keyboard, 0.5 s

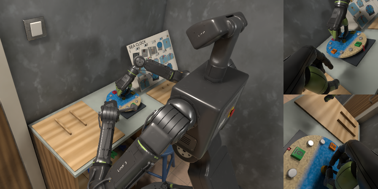R -31 809 1020, -7 100 6, -70 0 -71, 2, tips 18 33 107, 18 56 109, 7 43 67, -10 41 60, -21 40 54. L -52 765 811, 17 93 31, 31 25 -92, 15, tips 15 -26 124, 15 -68 125, 6 -43 74, -10 -41 66, -22 -39 60. Base. Camera 864, 6 61 79, 100 -9 0

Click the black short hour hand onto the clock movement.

R> f3 x1 L> x1
